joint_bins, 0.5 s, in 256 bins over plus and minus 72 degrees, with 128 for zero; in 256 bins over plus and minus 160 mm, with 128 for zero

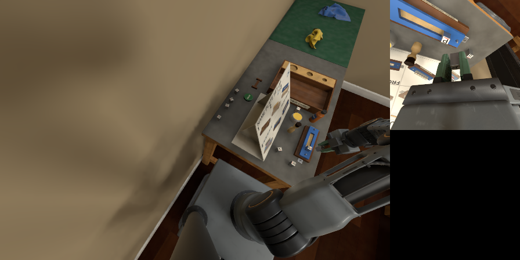R joints 27 45 92 7 51 21, 491 -200 134, -8 15 -99, -80 -59 -3, 19. Torso joints 585. Base. Head 31 65. Camera -8 198 791, 36 22 -90, 52 -86 0

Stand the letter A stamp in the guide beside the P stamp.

119 157 86 120 150 77 31 128 128 128 128 128 128
